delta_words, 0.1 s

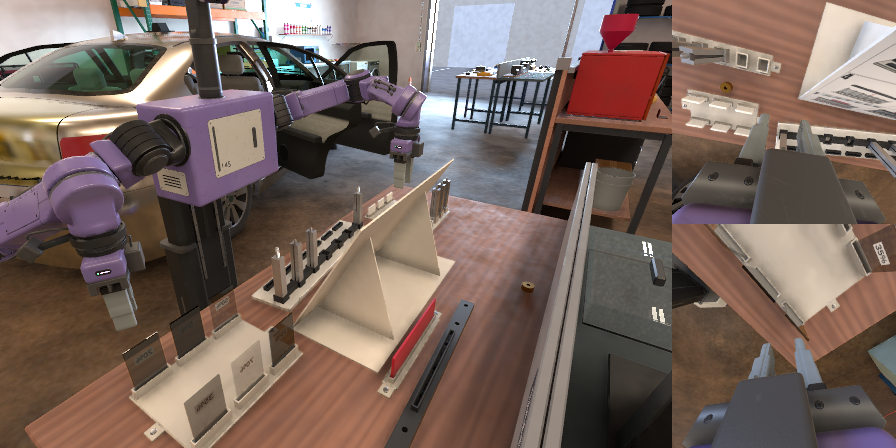R -338 388 457, 0 100 0, 43 0 -90, 30. L 185 356 973, 0 100 0, -53 0 -85, 40. Base. Camera 537, 0 45 89, 100 1 0

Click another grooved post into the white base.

R right 0 L right 55 down 6 away 41 cw 1 B500500500
